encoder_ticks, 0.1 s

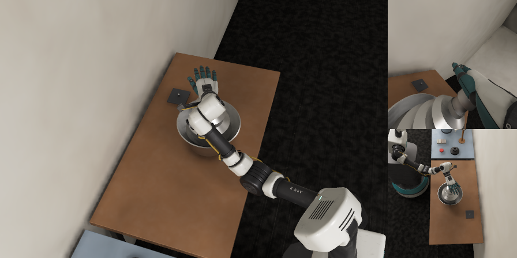R joints 75 16 74 -34 -88 34, 665 -495 274, 21 -37 -91, 45 -78 42, 29, tips 55 104 74, 27 144 97, 4 153 102, -18 145 97, -40 123 85. Torso joints 157. Base. Camera 249 438 1397, 27 -55 -79, -92 -39 -4
2897,2234,2894,1656,1046,2439,29,55,104,74,27,144,97,4,153,102,-18,145,97,-40,123,85,157,0,0,2048

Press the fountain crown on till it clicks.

2889,2233,2897,1656,1049,2445,30,56,104,75,27,144,97,4,153,103,-17,145,97,-39,123,85,157,0,0,2048
